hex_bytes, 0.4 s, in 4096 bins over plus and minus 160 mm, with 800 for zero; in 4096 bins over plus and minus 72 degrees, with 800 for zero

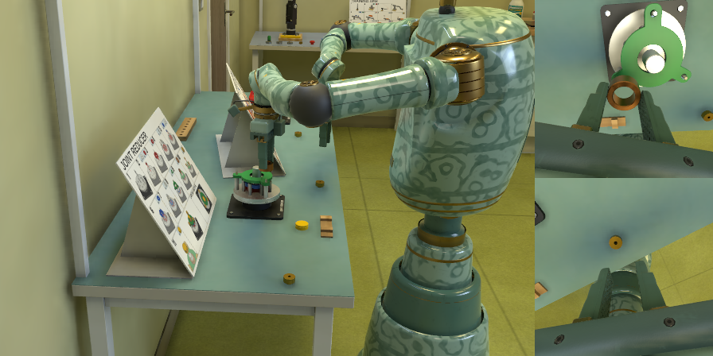R 175 578 1725, 0 100 1, 33 -1 95, 29. L 6 568 1519, 1 100 0, 34 0 94, 37. Base. Camera 1538, 1 37 93, 100 -2 0

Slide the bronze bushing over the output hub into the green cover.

800800800800800800BCD9869418198017FF7DFC17800800800
